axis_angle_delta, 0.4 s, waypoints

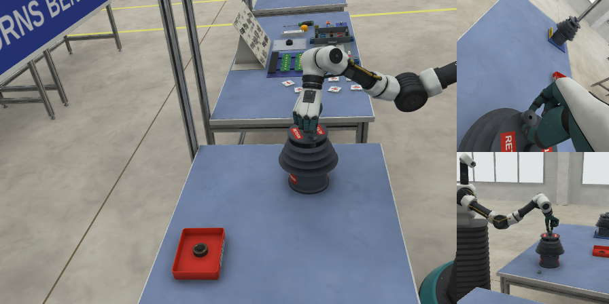R 608 -342 225, -1 0 -100, 68 73 -1, 11, tips 15 28 124, 15 65 125, 7 44 69, -10 40 61, -21 40 55. Base. Camera 1152 620 923, -22 -80 -56, -93 34 -12

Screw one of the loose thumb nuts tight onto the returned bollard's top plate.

position: 0.0 0.0 0.0; rotation: 0.00 0.00 -1.00 47.2; gripper: 0.0; thumb: 0.2 1.3 -0.4; index: 0.2 -1.4 -0.4; middle: 0.0 0.0 -0.3; ring: 0.0 0.1 -0.3; little: 0.0 0.1 -0.3
base: 0.0 0.0 0.0
